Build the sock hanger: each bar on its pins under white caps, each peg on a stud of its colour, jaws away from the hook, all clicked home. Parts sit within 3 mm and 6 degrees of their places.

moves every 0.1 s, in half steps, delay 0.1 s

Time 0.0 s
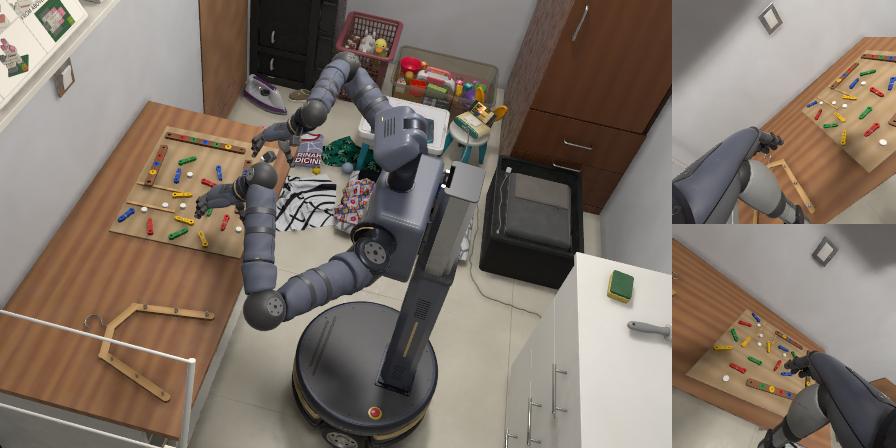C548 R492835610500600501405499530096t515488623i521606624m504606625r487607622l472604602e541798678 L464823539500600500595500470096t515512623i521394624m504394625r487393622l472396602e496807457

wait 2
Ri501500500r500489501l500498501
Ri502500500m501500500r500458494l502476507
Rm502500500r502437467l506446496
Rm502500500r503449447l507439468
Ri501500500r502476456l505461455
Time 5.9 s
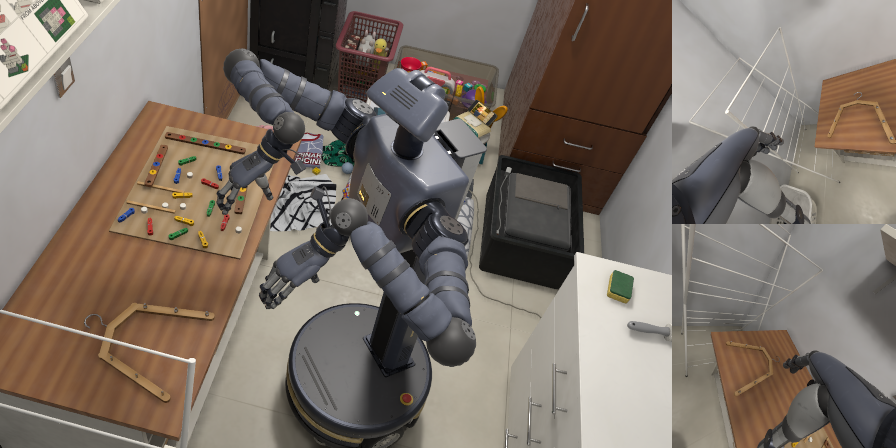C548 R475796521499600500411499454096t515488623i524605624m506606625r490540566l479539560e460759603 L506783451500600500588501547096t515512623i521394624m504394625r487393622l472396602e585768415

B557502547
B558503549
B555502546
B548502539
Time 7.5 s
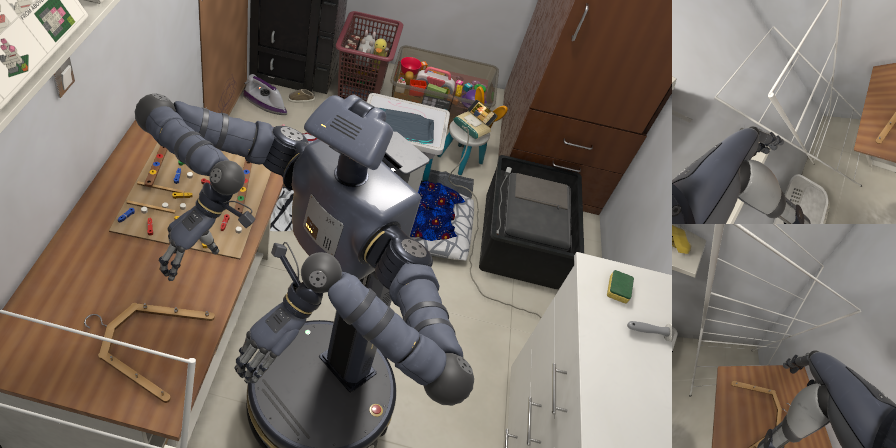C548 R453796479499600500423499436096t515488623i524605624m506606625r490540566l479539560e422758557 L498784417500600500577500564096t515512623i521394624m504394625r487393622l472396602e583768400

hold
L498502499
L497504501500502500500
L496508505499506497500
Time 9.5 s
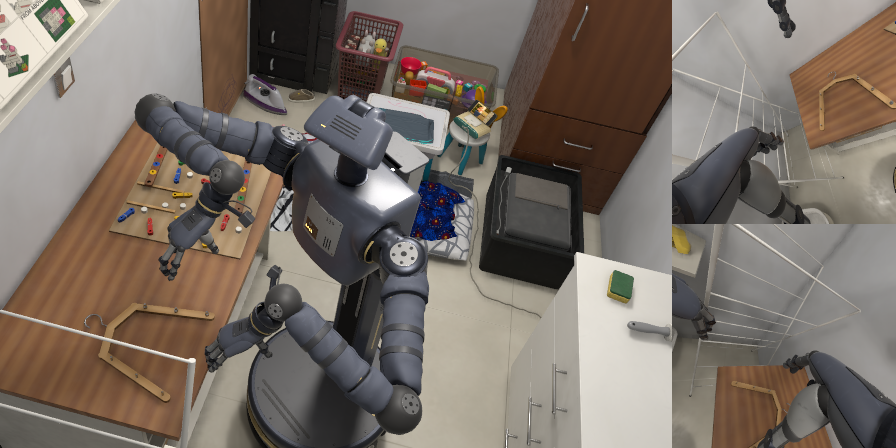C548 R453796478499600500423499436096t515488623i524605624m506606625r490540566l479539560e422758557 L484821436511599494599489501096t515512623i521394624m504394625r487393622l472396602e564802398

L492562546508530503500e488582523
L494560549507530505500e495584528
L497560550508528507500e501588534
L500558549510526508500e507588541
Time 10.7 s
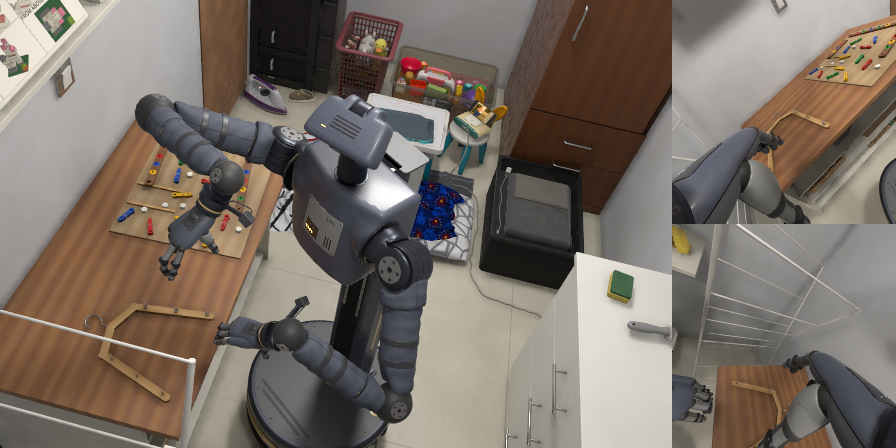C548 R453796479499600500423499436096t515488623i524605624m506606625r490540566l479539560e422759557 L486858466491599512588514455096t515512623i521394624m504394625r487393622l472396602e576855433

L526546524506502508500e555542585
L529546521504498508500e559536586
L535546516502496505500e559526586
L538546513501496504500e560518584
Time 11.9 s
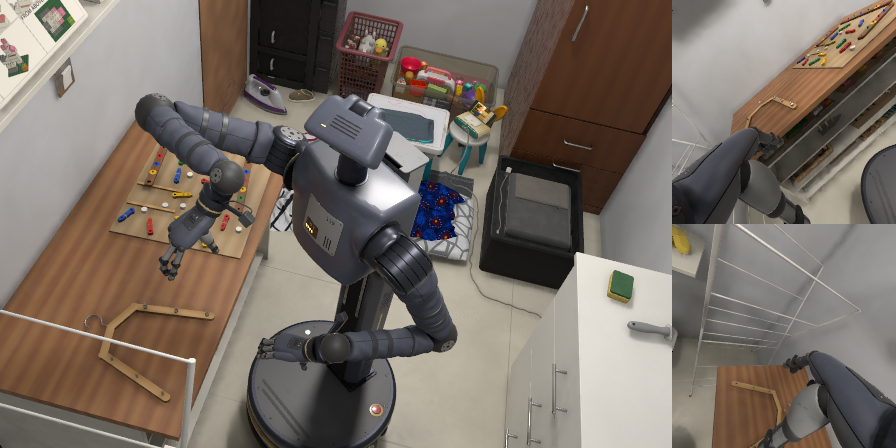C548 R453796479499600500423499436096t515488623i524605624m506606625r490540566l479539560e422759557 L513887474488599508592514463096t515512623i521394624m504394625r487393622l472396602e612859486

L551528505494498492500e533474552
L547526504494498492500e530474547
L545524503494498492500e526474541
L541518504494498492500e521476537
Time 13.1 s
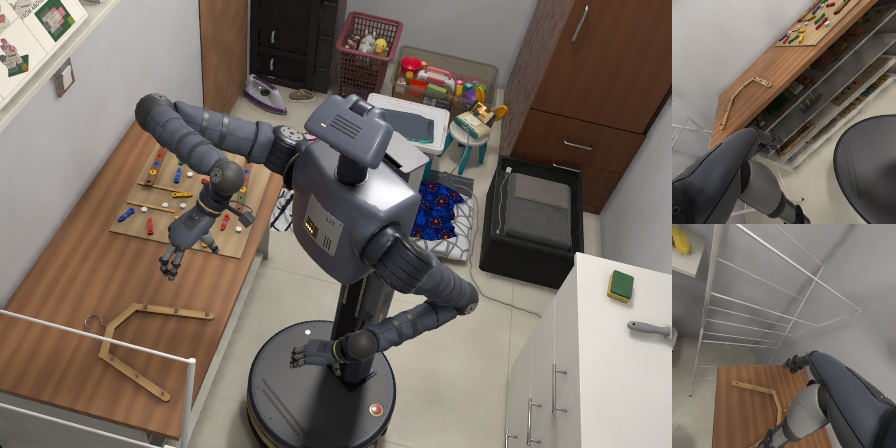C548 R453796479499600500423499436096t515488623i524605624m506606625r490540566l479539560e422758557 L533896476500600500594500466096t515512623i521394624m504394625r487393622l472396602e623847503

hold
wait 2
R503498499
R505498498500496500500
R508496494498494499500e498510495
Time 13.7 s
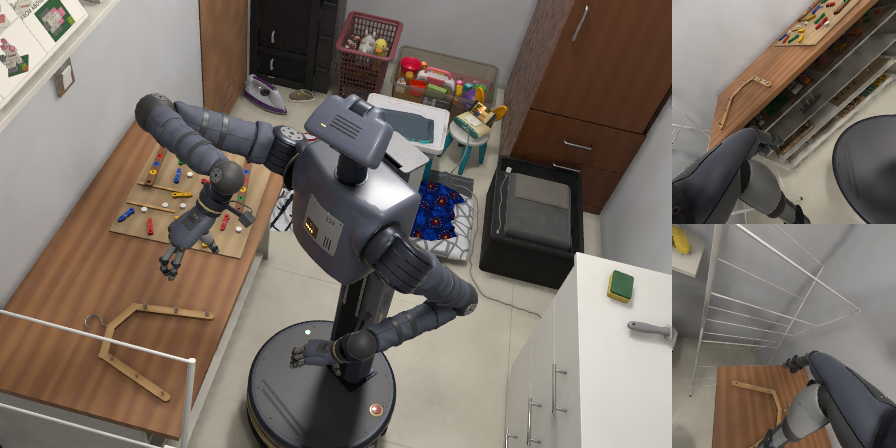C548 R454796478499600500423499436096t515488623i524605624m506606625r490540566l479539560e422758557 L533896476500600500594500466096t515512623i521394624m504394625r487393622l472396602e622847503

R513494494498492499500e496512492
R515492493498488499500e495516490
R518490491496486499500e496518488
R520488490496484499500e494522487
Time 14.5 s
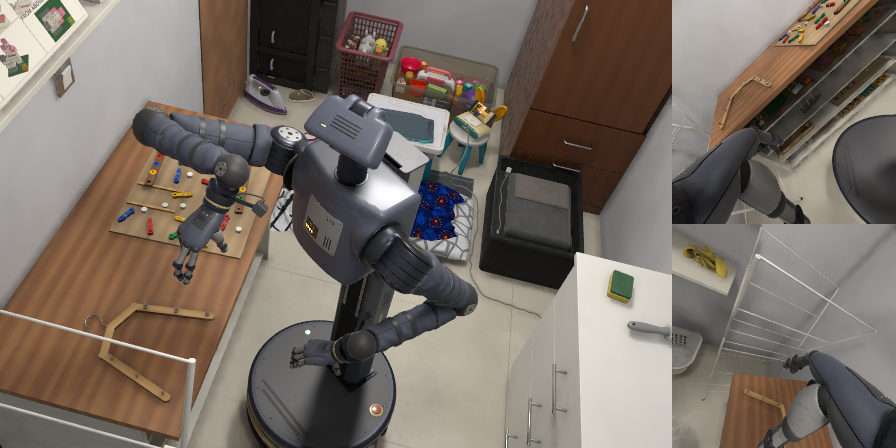C548 R462791474501600495439497421096t515488623i524605624m506606625r490540566l479539560e421767551 L533896476500600500594500466096t515512623i521394624m504394625r487393622l472396602e622847503

R526474492491476497500e495540479
R523470493489476496500e495546477
R521468495487476495500e497548478
R516466497485476495500e499552478
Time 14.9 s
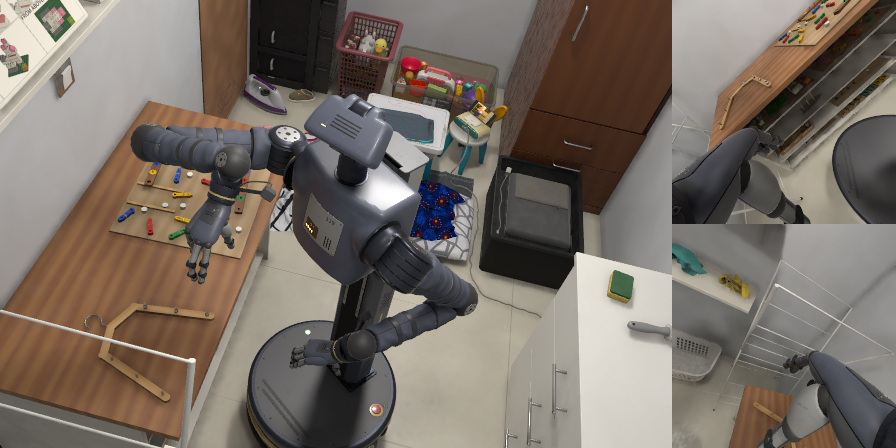C548 R468785472506599488454492412096t515488623i524605624m506606625r490540566l479539560e420777546 L533896476500600500594500466096t515512623i521394624m504394625r487393622l472396602e622847503

R511464500482476496500e502556477
R505462504480478495500e501558479
R497462508479480495500e505566479
R486464510477480494500e508570484
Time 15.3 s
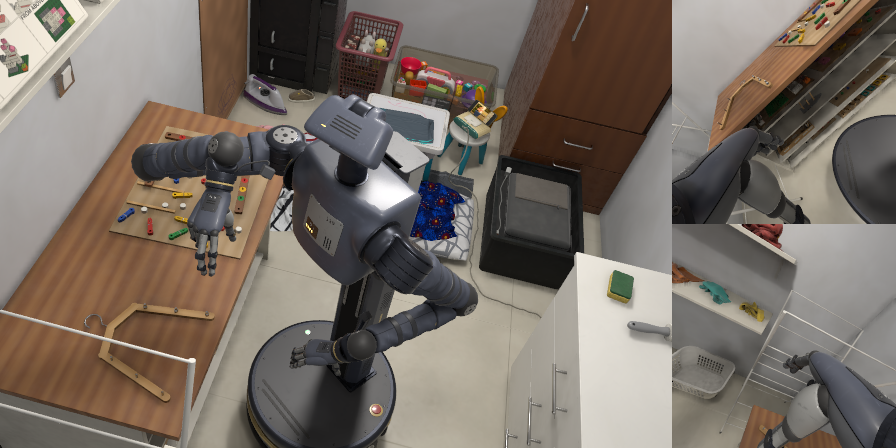C548 R470776472513596476470481407096t515488623i524605624m506606625r490540566l479539560e421790541 L533896476500600500594500466096t515512623i521394624m504394625r487393622l472396602e622848503

R476466513475484491500e511570487
R466470518475488491500e515572486
R456474523475490493500e519574488
R446482528473494493500e525576490
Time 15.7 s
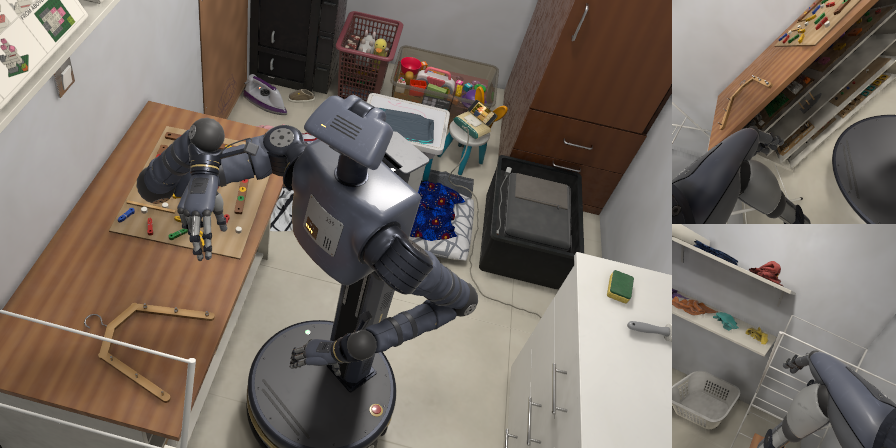C548 R463768476523588458479463410096t515488623i524605624m506606625r490540566l479539560e424806538 L533896476500600500594500466096t515512623i521394624m504394625r487393622l472396602e622847503

R436492533474498491500e527580495
R427502538475502491500e530578498
R419514544475508491500e536578500
R413528550476512490500e541580504
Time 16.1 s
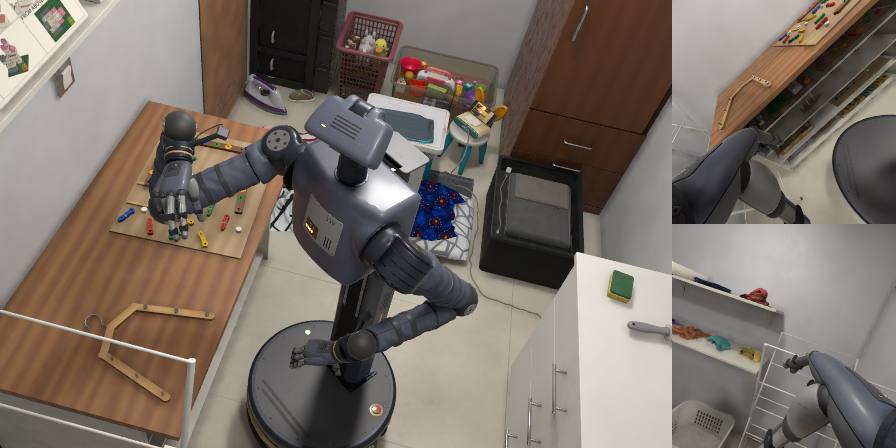C548 R449767482528578444476449417096t515488623i524605624m506606625r490540566l479539560e431823538 L533896476500600500594500466096t515512623i521394624m504394625r487393622l472396602e622847503

R410544558481516489500e546578508
R408560563482520490500e551576511
R412574571486524491500e556574515
R417588579489526490500e559570518
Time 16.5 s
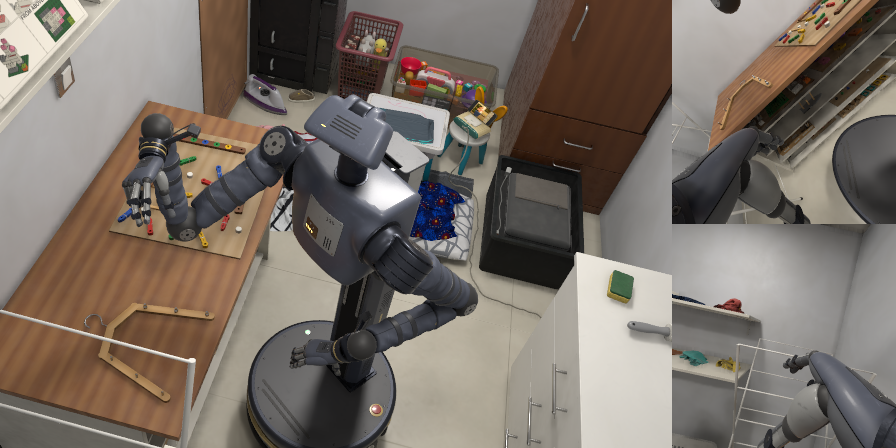C548 R429778494526565429461440430096t515488623i524605624m506606625r490540566l479539560e442841540 L533896476500600500594500466096t515512623i521394624m504394625r487393622l472396602e622847503

R425600586493528489500e563566520
R436614592498530487500e566562523
R451622599502532488500e569558526
R465628606506534487500e573554528
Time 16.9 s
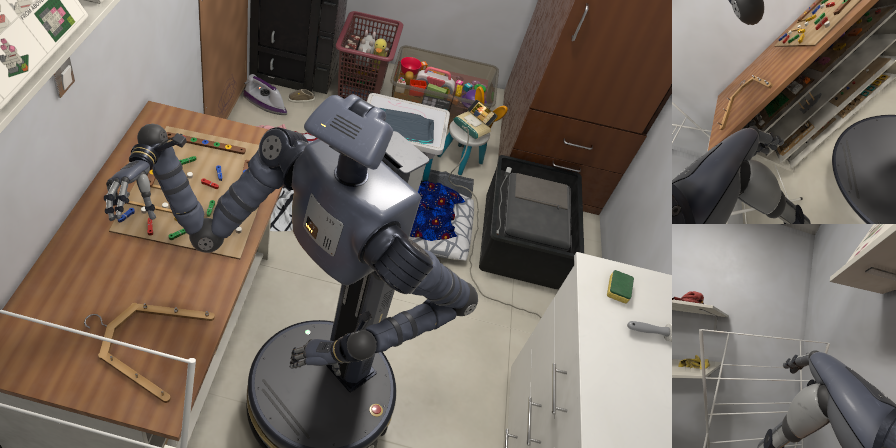C548 R413801513516560421442441444096t515488623i524605624m506606625r490540566l479539560e457855545 L533896476500600500594500466096t515512623i521394624m504394625r487393622l472396602e622847503

R481632614511534487500e574548530
R499632618513532488500e576542531
R512630623517534487500e575536533
R518622631524536487500e567528538
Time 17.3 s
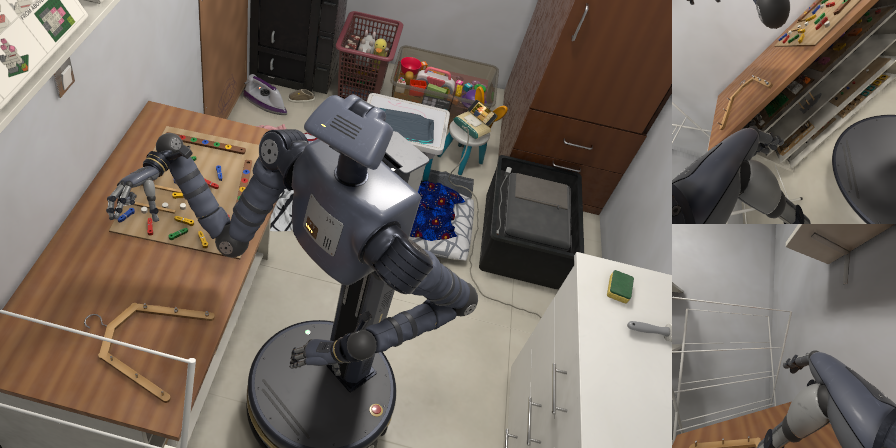C548 R409830539502564424424451457096t515488623i524605624m506606625r490540566l479539560e474864552 L533896476500600500594500466096t515512623i521394624m504394625r487393622l472396602e622847503

R522612643527536490500e555522542
R531602648530534492500e548516544
R542590648531532490500e544512543
R554578644532530488500e542508542
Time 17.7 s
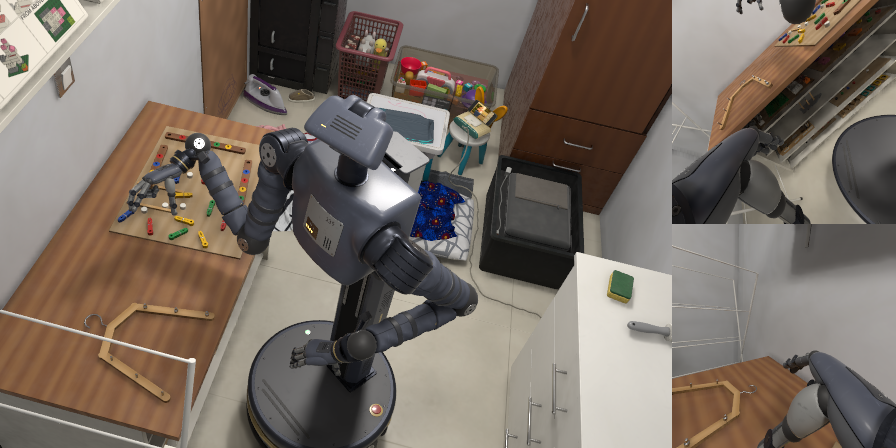C548 R414855571489579440411465471096t515488623i524605624m506606625r490540566l479539560e486868562 L533896476500600500594500466096t515512623i521394624m504394625r487393622l472396602e622847503

R564568639532528488500e541506540
R571558631532526488500e540504537
R576546622532522488500e539502535
R580536610530520487500e536500531
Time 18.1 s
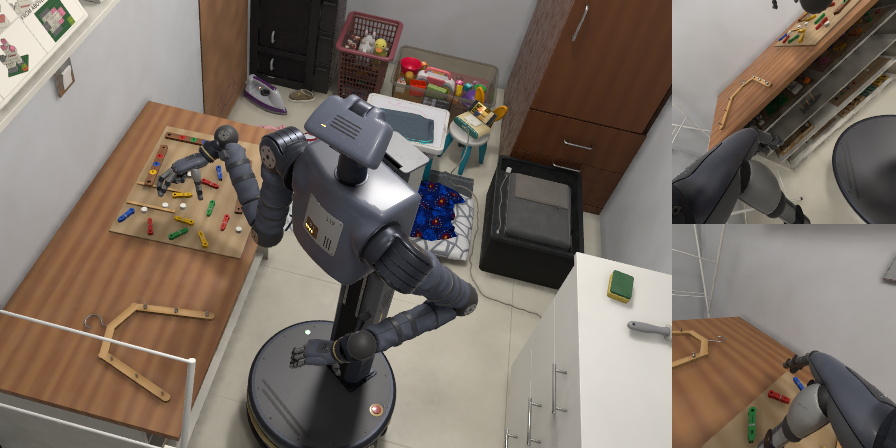C548 R429870602486591462404479484096t515488623i524605624m506606625r490540566l479539560e495869570 L533896476500600500594500466096t515512623i521394624m504394625r487393622l472396602e622847503

R582528600525518488500e533500528
R578520591524516487500e531498528
R574514581523514489500e528496524
R571510569521512488500e525496519
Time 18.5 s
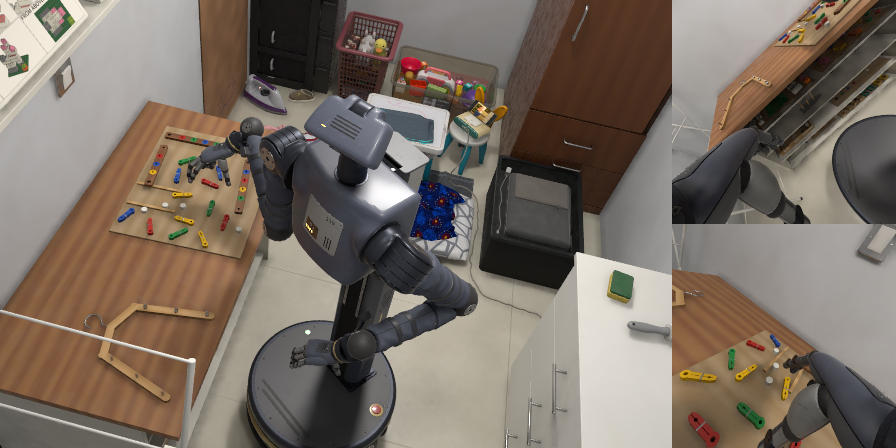C548 R447876625491598482401489494096t515488623i524605624m506606625r490540566l479539560e502869576 L533896476500600500594500466096t515512623i521394624m504394625r487393622l472396602e622847503

R566506559517512489500e523498519
R559502550514510490500e519498517
R549500541513508492500e517496512
R540498531511506493500e514496509
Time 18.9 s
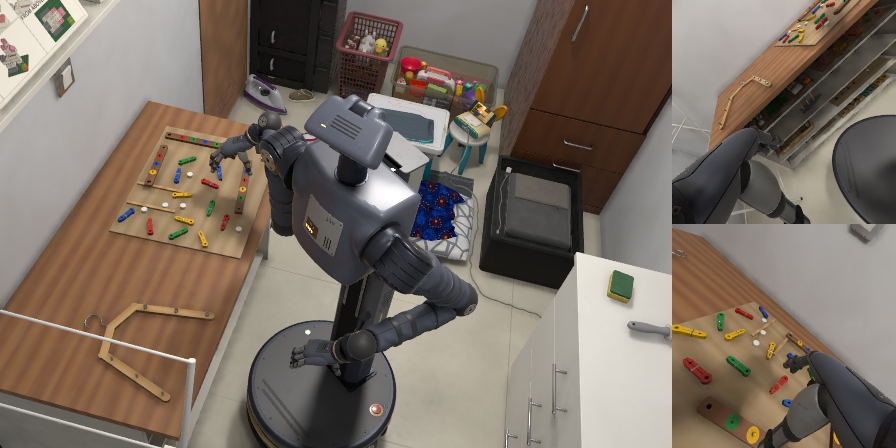C548 R461877638497600495400497501096t515488623i524605624m506606625r490540566l479539560e506868579 L533896476500600500594500466096t515512623i521394624m504394625r487393622l472396602e622847503

R532498524506504496500e510498508
R522498516505502498500e506498506
R512500508503502497500
hold
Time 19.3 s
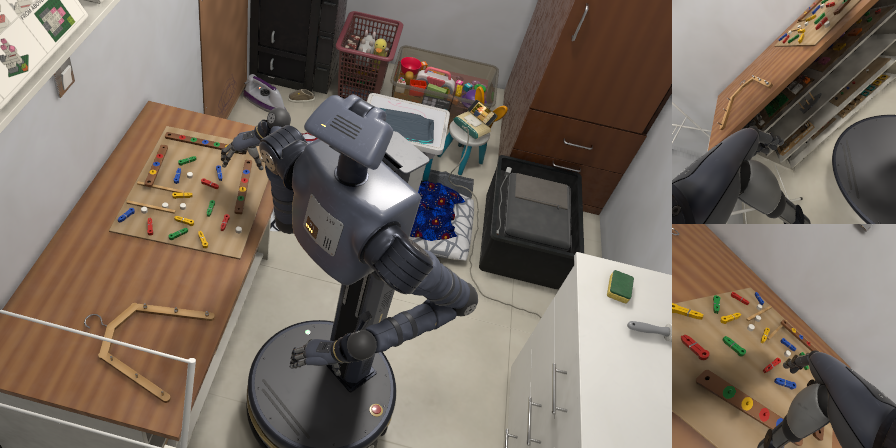C548 R467877643500600500400500504096t515488623i524605624m506606625r490540566l479539560e508868581 L533896476500600500594500466096t515512623i521394624m504394625r487393622l472396602e622847503

hold
Rt500501500i500499500m500499500
R498508499t500509501i500488501m500491500
R499520497t500512501i500485501m500488500
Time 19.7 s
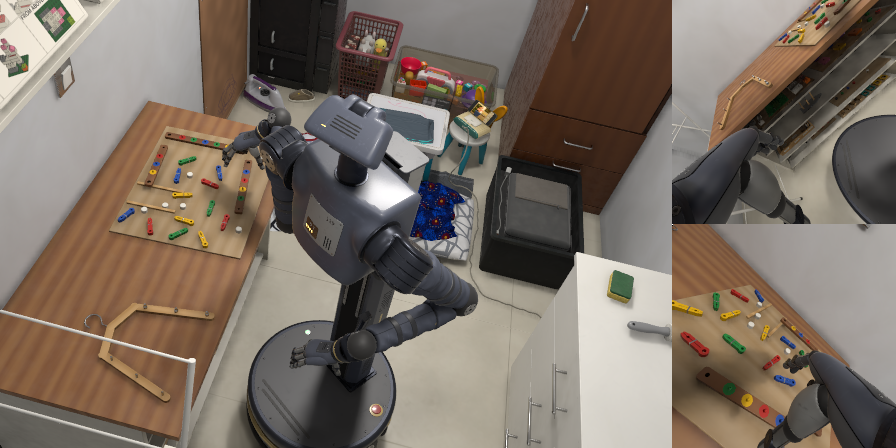C548 R467879643500600500400500505092t515493624i524598625m506601625r490540566l479539560e508868580 L533896476500600500594500466096t515512623i521394624m504394625r487393622l472396602e622847503

R497538497t500514501i500487500m500488500
R497552497t500512500i500488500m500488500e495504471
R498560495t500512500i500488500m500488500e483506469
R496556494t500513500i500488500m500488500e473506469
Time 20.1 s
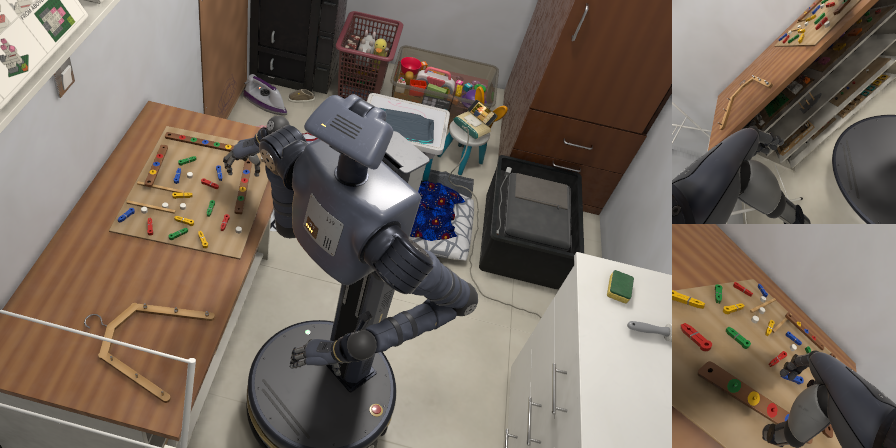C548 R467888643500600500400500505064t515507624i524584625m506587625r490540566l479539560e507868575 L533896476500600500594500466096t515512623i521394624m504394625r487393622l472396602e622847503

R497542497t500506500i500495500m500489500e472504477
R498526499t500504500i500497500m500495500e477502486
R500512500t500503500m500496500e487502494
hold
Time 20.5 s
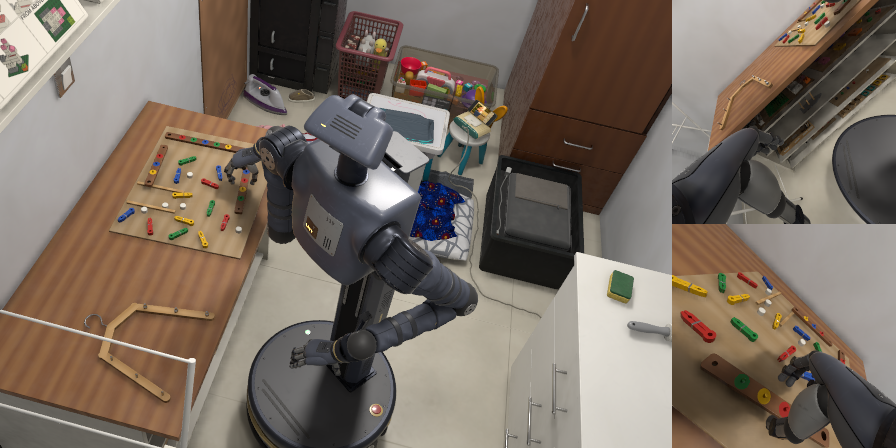C548 R466895642500600500400500505048t515515624i524577625m506578625r490540566l479539560e502869571 L533896476500600500594500466096t515512623i521394624m504394625r487393622l472396602e622847503

Ri500498500m500497500r500500499l500500499
Rt500507499i500495499m500495499r500500498l500500498
R500500500t500502500i500499500m500499500r500500499l500500499
R501506503t500502500i500498500m500497500r500500501l500500501
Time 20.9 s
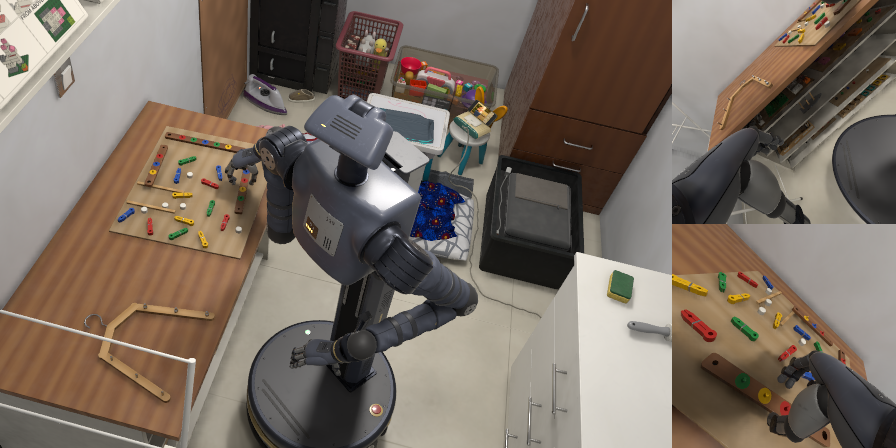C548 R466895642500600500400500505039t515520624i524574625m506574625r490540565l479539559e502869571 L533896476500600500594500466096t515512623i521394624m504394625r487393622l472396602e622847503

R502512505498502499500t500503500i500496500m500496500r500500501l500500501
R502518505t500504500
R501520503t500504500i500496500m500495500
R500518500t500504500i500496500m500496500
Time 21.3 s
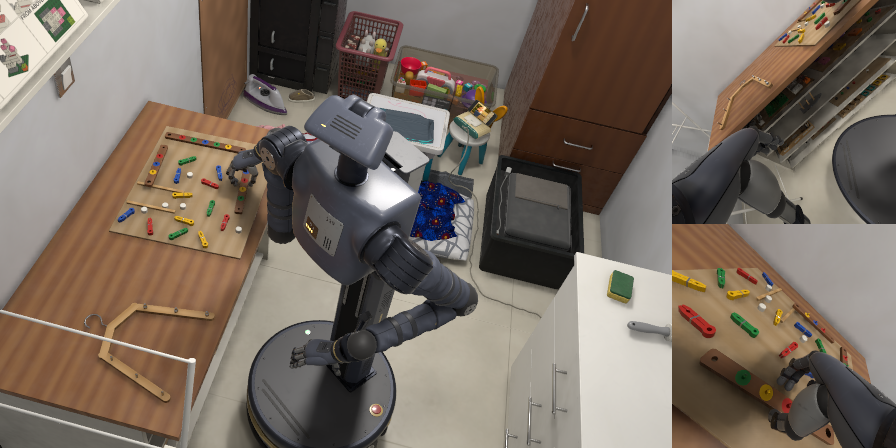C548 R467899643501600499400501505032t515523624i524570625m506569625r490540566l479539560e502869571 L533896476500600500594500466096t515512623i521394624m504394625r487393622l472396602e622847503

R500512500t500504500m500496500
R500508500t500504500i500496500m500495500
Rt500504500i500496500
Rt500504500i500496500m500496500
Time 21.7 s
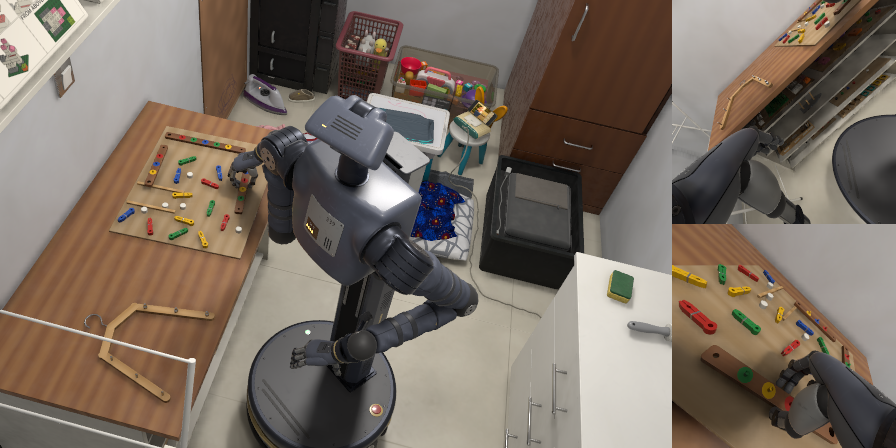C548 R467899643501600499400501505025t515525624i524565625m506564625r490540566l479539560e503869571 L533896475500600500594500466096t515512623i521394624m504394625r487393622l472396602e622847503

Rt500505500i500496500m501500500
Rt499500500i500496500
Rt500503499i499500500m500499499
Rt500509498i499498499m499495499r500500499l500500499
R500506500t501515497i499496499m499493498r500500497l501500497
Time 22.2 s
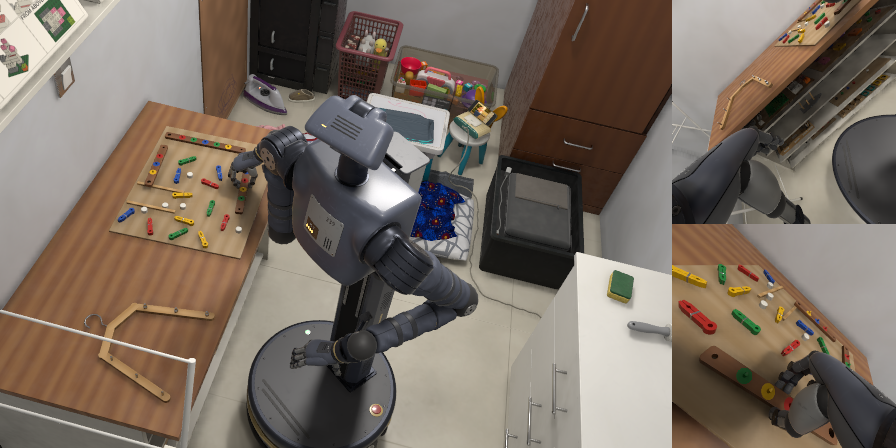C548 R467899643501600499400501505024t515524624i523563625m506564625r490540566l479539560e503869571 L533896476500600500594500466096t515512623i521394624m504394625r487393622l472396602e622847503

R500496500t501517496i500494498
R498480499r500500497
R498450499i499493498m500493497r500500497l501500498
R500426500m500492497l501500498e492498523
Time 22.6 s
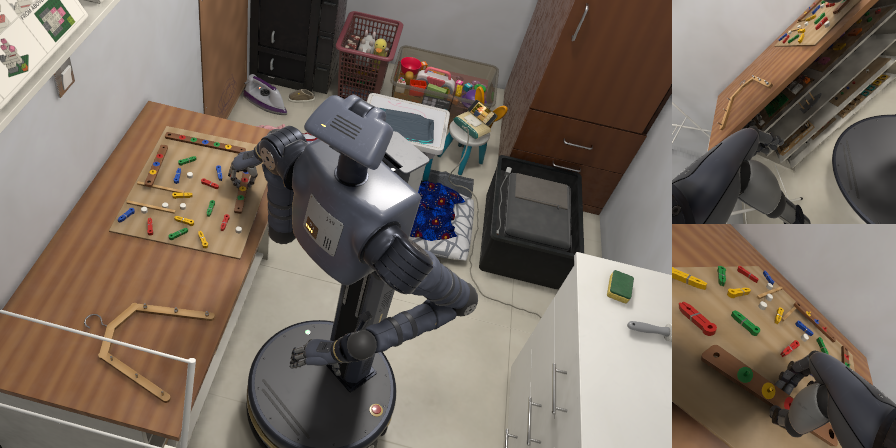C548 R467896643501600499400501505021t516527624i524563625m506563625r490540563l479539557e503869573 L533896476500600500594500466096t515512623i521394624m504394625r487393622l472396602e622847503

R502418501r500500497l500500498e498496531
R500422500r500500497l500500498e521494537
R500440500e529494533
R501464498r500501497l500501498e522494522
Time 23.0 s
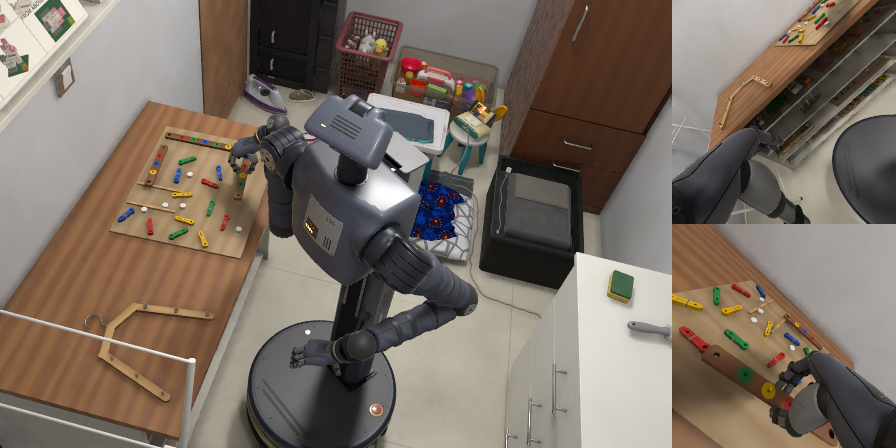C548 R467879643501600500400501506021t516527624i523563625m506563625r490540559l479539554e505868580 L533896476500600500594500466096t515512623i521394624m504394625r487393622l472396602e622847503

R500484500
R500496500
R500500500r499501499l500501499
hold
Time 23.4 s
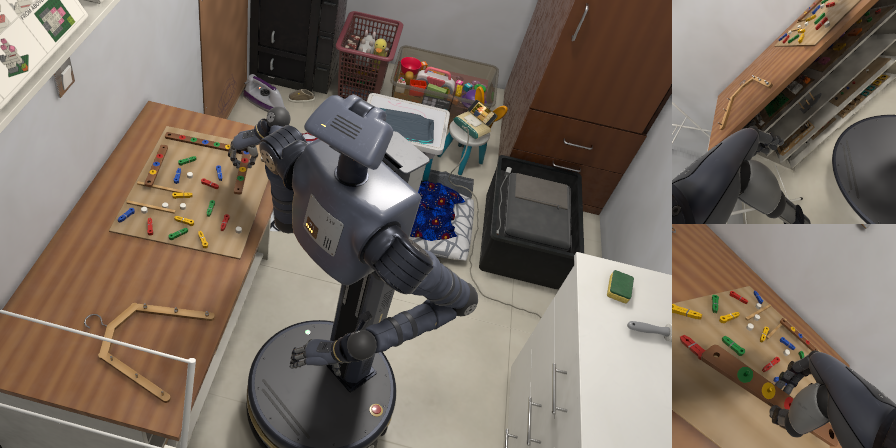C548 R467876643501600499400501506021t516527624i523563625m506563625r490541557l478541552e507868581 L533896476500600500594500466096t515512623i521394624m504394625r487393622l472396602e622847503

hold
Rt500515496r500502499l500501499e540494507
Re578486514
Re589478518
R500498500e586472519
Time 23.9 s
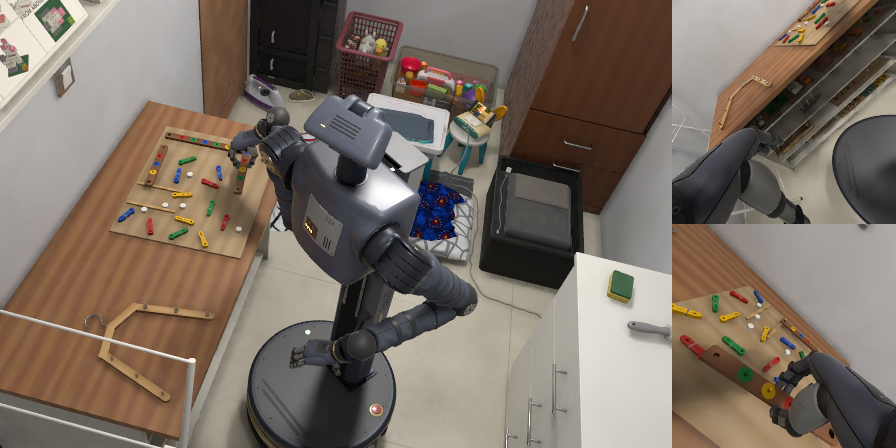C548 R467876643501600499400501506021t515527624i523563625m506563625r490543556l478542551e520865584 L533896476500600500594500466096t515512623i521394624m504394625r487393622l472396602e622847503

Re583466523
Re581460524
Re577454527
R500500500499498502500e572448529
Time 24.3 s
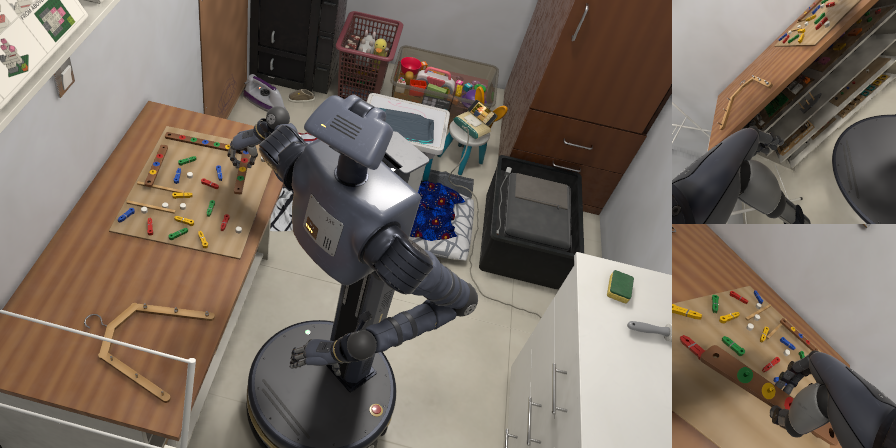C548 R467876643501600499400501506021t515527624i523563625m506563625r490543556l478542551e538856590 L533896476500600500594500466096t515512623i521394624m504394625r487393622l472396602e622847503

Re567444532
Re563440532
Re556436534
Re551432537
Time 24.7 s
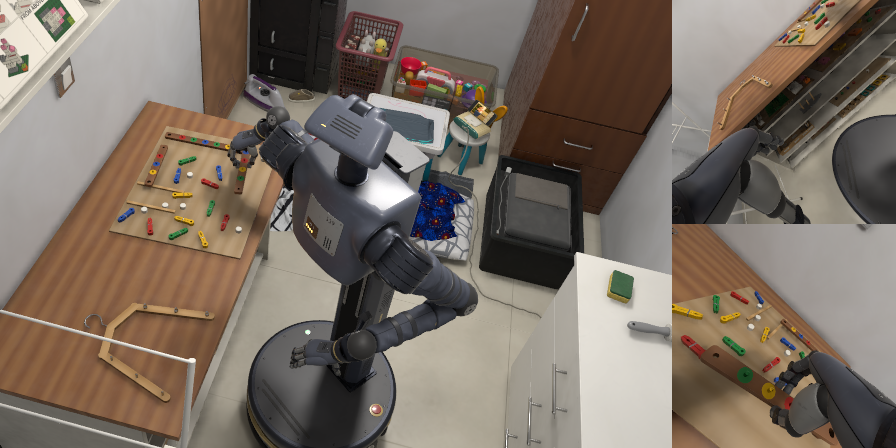C548 R467876643501600499400501505021t515527624i523563625m506563625r490543556l478542551e551843598 L533896476500600500594500466096t515512623i521394624m504394625r487393622l472396602e622847503

Re546428539
R500498500e539426539
Re530422540
R497500497e521428537
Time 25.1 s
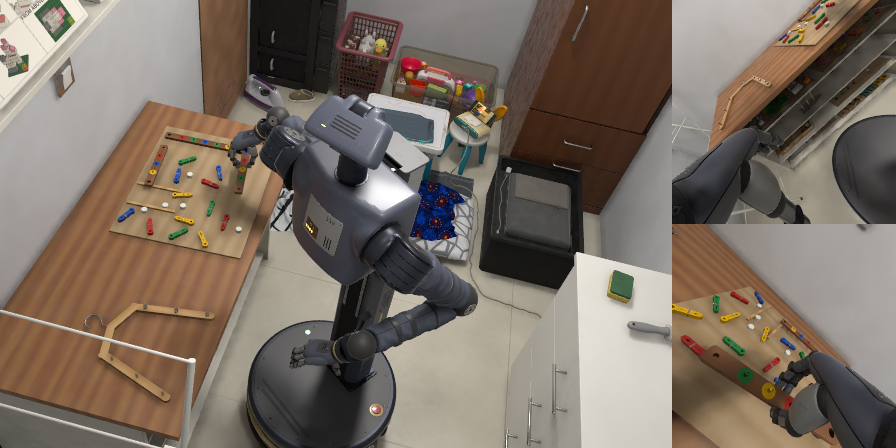C548 R467876643501600499400501505021t515527624i523563625m506563625r490543556l478542551e560826607 L533896476500600500594500466096t515512623i521394624m504394625r487393622l472396602e622847503

R492500487500502500500e512458521
R481502470e501488509
R465504448500502500500e495500509
R450504430500504500500e486504516
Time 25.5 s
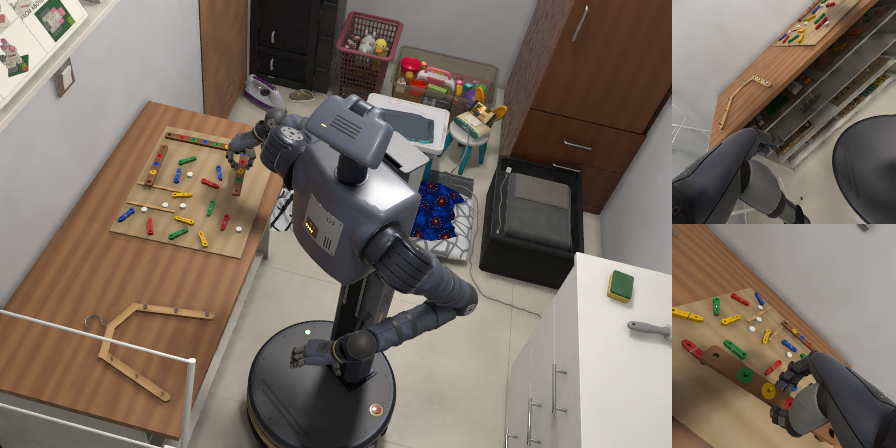C548 R462877636501600499400501506021t515527624i523563625m506563625r490543556l478542551e560821610 L533896476500600500594500466096t515512623i521394624m504394625r487393622l472396602e622847503

R442504416500504500500e476516519
R439506409499504502500e466528518
R437506406e456562499
R439506409498504499500e443588482
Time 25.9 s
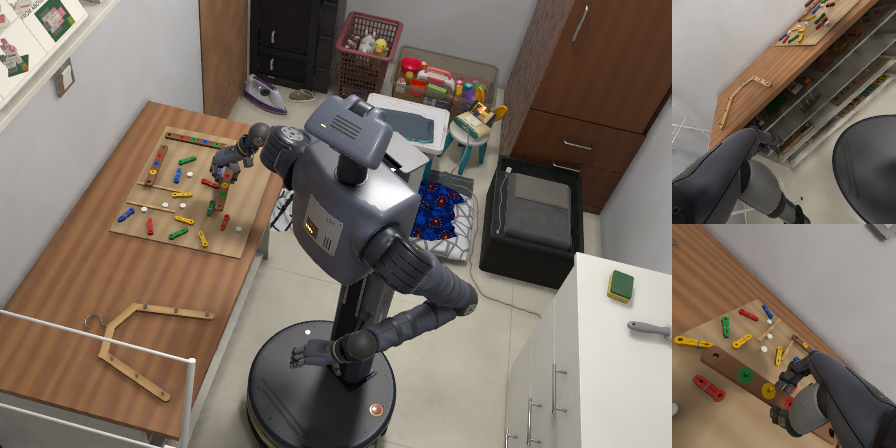C548 R451878620500600499400500509021t515527624i523563625m506563625r490543556l478542551e553829613 L533896476500600500594500466096t515512623i521394624m504394625r487393622l472396602e622847503

R438506411498506499500e433584485
R436504410500504500500e427572491
R439504409500504500500e420570487
R438504411500504500500e411556499
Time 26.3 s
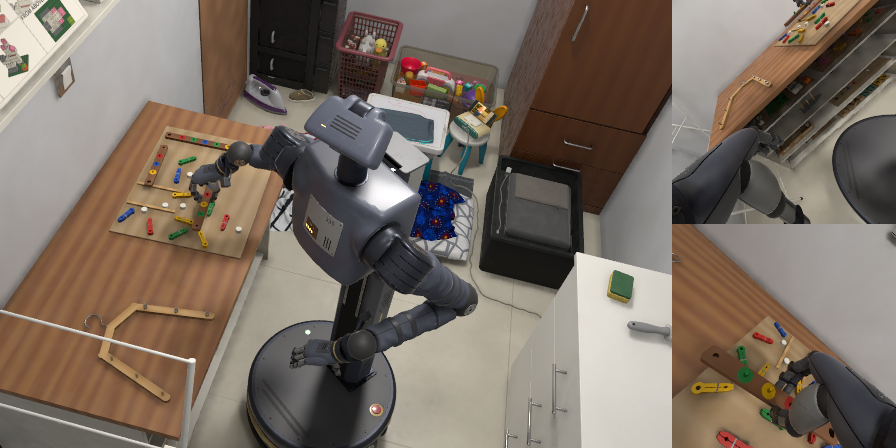C548 R438879599500600499401500512021t515527624i523563625m506563625r490543556l478542551e537846609 L533896476500600500594500466096t515512623i521394624m504394625r487393622l472396602e622847503

R438504411500504500500e402536521
R439506409500504500500e397536511
R440508409500504500500e398548477
R444506406500504500500e404550452
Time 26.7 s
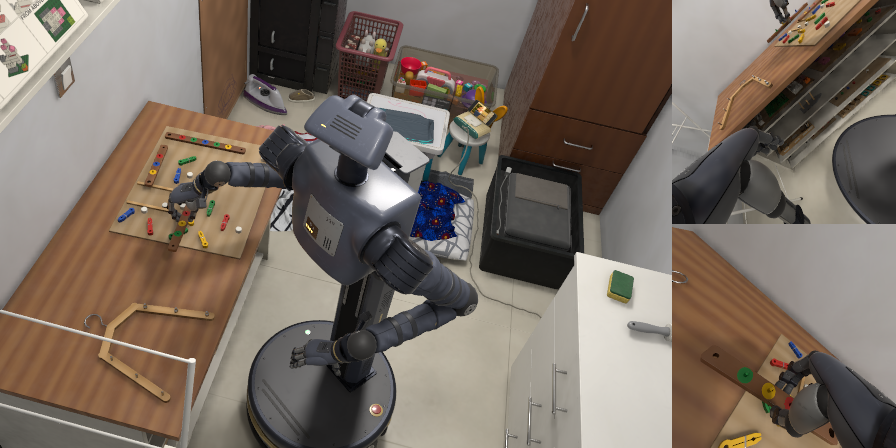C548 R424880579500600499401500516021t515527624i523563625m506563625r490543556l478542551e515856609 L533896476500600500594500466096t515512623i521394624m504394625r487393622l472396602e622847503

R454504401500504500500
R470506397500504500500
R489508392500506500500t501514497m500491496
R500506390500506500500e456526432
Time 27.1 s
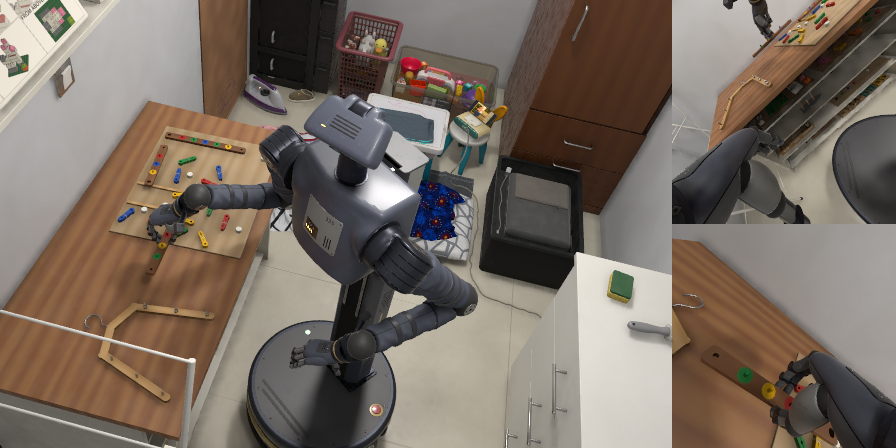C548 R416882557500600499402500519021t515527624i523563625m506563625r490543556l478542551e501865593 L533896476500600500594500466096t515512623i521394624m504394625r487393622l472396602e622847503

R507506390500504500500e452514449
R508508391500504500500e452510449
R510508391498504499500e449508446
R510508391498504499500e451506439
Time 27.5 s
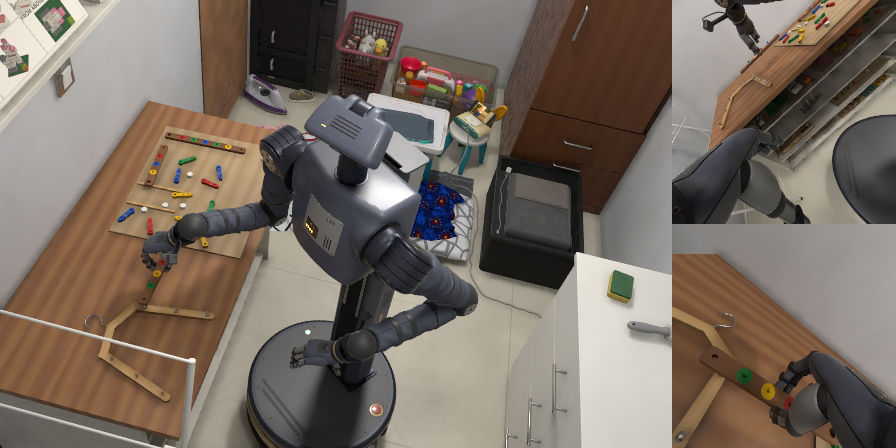C548 R418883529500600499403500524021t515526625i523562625m507562625r490543556l478542551e490867581 L533896476500600500594500466096t515512623i521394624m504394625r487393622l472396602e622847503

R510508391500506500500e451502434
R510508391500506500500e461500423
R508506391498504499500e478498412
R510508393498504499500e488494407
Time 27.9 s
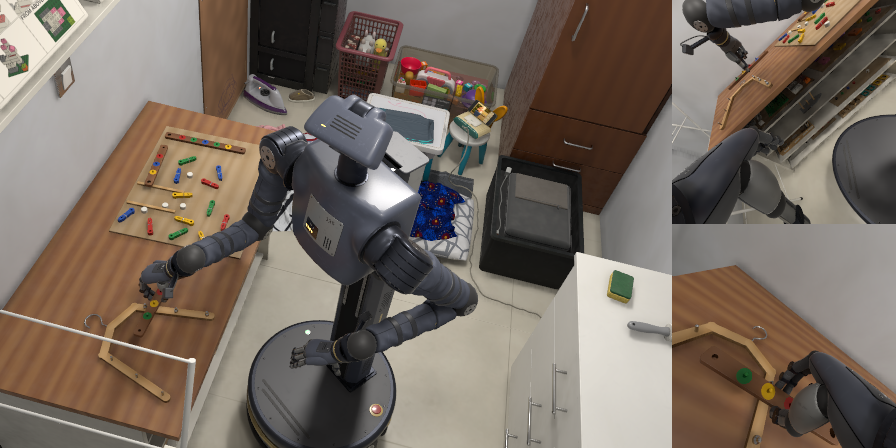C548 R420885508499600500404499528021t515526625i523562625m507562625r490543556l478542551e482868564 L533896476500600500594500466096t515512623i521394624m504394625r487393622l472396602e622847503

R509512401500504500500
R507518418500504500500
R504522451
R502522482
